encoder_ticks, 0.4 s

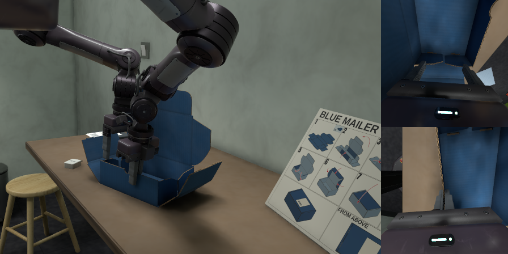R joints 52 19 -94 79 -57 -25 48, 389 -6 54, -1 16 -99, 100 3 0, 3. L joints 53 25 -81 71 -77 -31 43, 457 143 84, -4 11 -99, -100 -2 3, 93. Torso joints 937. Base. Camera -223 -714 427, 74 63 -23, 65 -76 4
2644,2267,975,2946,1402,1762,2599,3,2656,2328,1122,2851,1177,1691,2534,93,937,0,0,2048

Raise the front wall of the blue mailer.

2636,2259,972,2923,1414,1764,2597,0,2654,2317,1114,2825,1198,1693,2513,92,936,0,0,2048
